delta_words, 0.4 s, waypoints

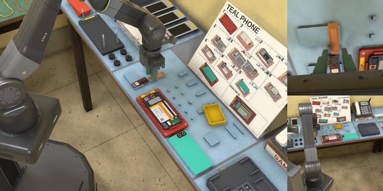R 32 1054 1011, 0 100 0, 51 0 -86, 28. Base. Camera 1087, 0 76 65, 100 0 0

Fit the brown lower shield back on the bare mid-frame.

R right 2 down 15 B500500500
